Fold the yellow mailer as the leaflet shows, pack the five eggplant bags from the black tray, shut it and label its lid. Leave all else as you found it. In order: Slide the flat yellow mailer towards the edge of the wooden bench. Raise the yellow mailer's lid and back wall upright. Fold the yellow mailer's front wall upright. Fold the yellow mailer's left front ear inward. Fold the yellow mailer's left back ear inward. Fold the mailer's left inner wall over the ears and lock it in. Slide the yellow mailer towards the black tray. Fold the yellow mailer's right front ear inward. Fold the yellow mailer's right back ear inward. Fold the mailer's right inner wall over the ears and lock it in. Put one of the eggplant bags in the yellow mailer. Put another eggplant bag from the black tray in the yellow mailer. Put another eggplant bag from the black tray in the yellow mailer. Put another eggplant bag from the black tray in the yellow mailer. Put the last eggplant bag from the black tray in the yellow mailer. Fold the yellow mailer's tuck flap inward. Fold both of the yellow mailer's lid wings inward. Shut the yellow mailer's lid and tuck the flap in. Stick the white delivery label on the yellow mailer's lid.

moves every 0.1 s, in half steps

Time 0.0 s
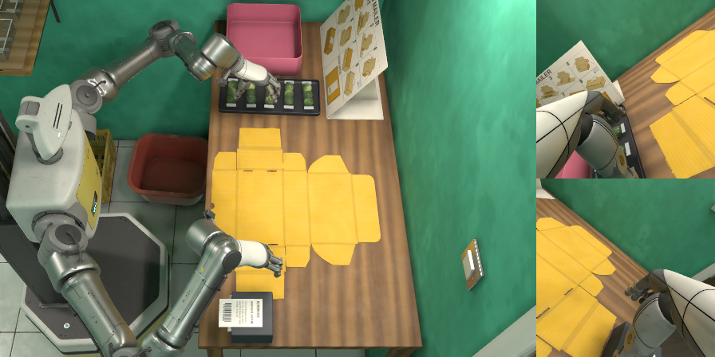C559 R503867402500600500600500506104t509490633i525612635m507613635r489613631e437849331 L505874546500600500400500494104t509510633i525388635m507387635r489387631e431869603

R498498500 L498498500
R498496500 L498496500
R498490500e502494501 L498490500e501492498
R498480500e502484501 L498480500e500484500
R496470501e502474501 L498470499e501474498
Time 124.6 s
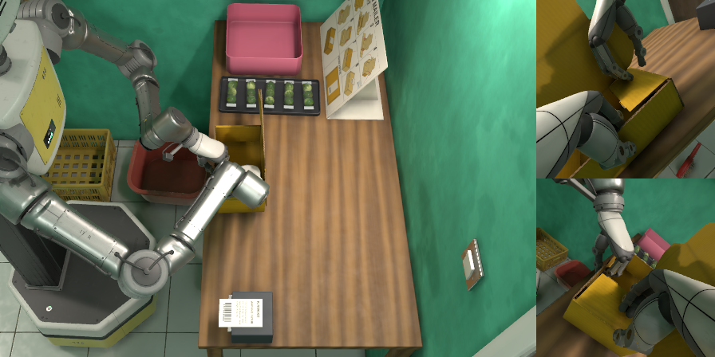C559 R497882465502600501495499600027t515530634i525573635m507572635r489572631e440823378 L475895491509600499402509517000t517458633i523443635m507446634r489449630e409865575

Lt492477490
R498506499i500500501 Lt495485494i499513494m500503498
R498528499 Lt499496499i498504499m500501500
R498550499 Lt500500499i497499500m500499500r500499500
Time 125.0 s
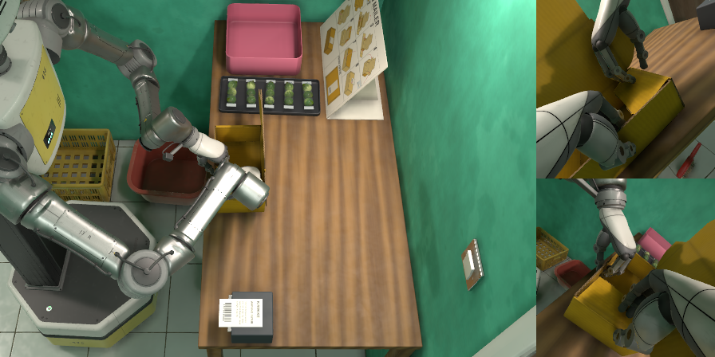C559 R497886465502600501495499600026t515530634i525572636m507571635r489572631e439824378 L475895491509600499402509517000t517459633i525443635m507446635r489449630e409865575

R498560500i500499500 Lt500501500m500499500
R498562500498500500500 Li499499500m500499500r500498500
R498564499m499500501 Lt500501500m500499500r500498500
R498556499m499500501 Lt500503500i500496500m500496500r500496500
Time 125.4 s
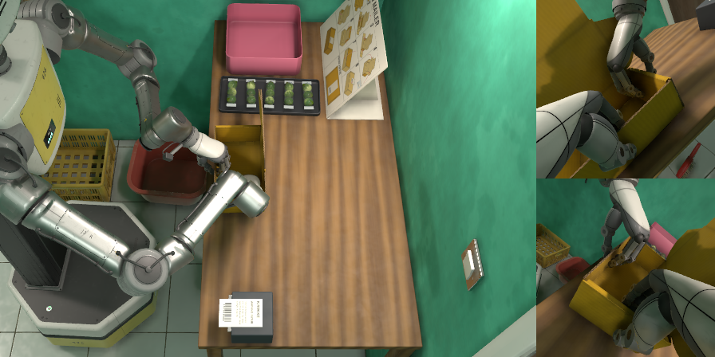C559 R497898465501600500495500600027t515529634i525573636m507572635r489572631e438830382 L475895491509600499402509518002t517461633i523441635m507444635r489446630e410865575

R498532499i500499499 Lt499508500i500491500m500490500r500491501
Rt500501500 Lt498512501i501488500m500487500r500485501
Ri500498499m500499500 Lt498513501i501487500m500486500r500482501
Lt498510501i501490500m500487501
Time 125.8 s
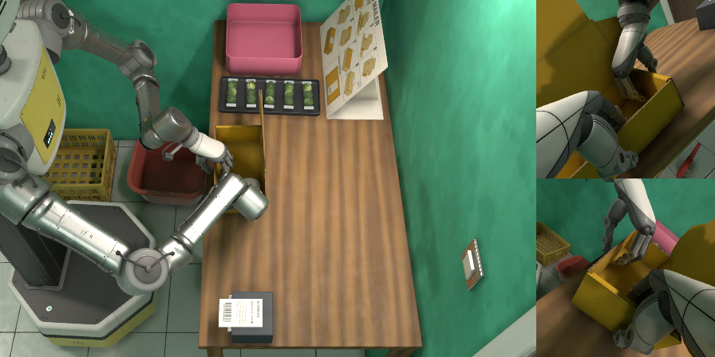C559 R497900465502600500495500600028t515529634i525573635m506573636r489572631e437832383 L475895491509600499402509518029t515474634i524428635m507430635r489430631e409865575

R498500499i500497500m500498500 Lt499505500r500491501
Rt500502500 Lt500501500
L498500499500502500500t500499500r500497500
Rt501503499
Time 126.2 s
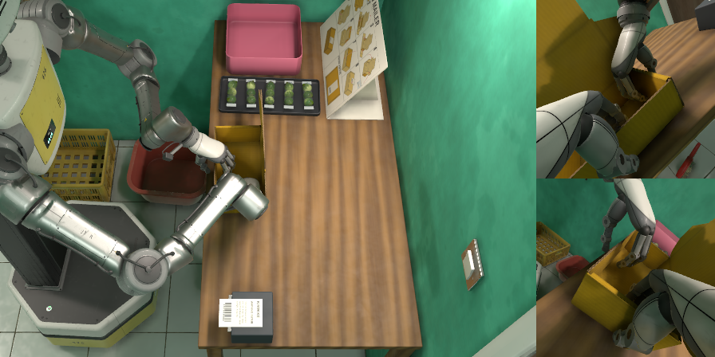C559 R497900465502600500495500600028t515528635i525572636m506572636r489572631e437832383 L475895491509600499402509518037t514476634i524424635m507423636r489423631e409865575

Ri500497499 L500500498500502500500t500499500
Rm501498499
hold
Rm500497499 L498496500
R498498499t502517496i499491498m500494499r500496500 L498476500
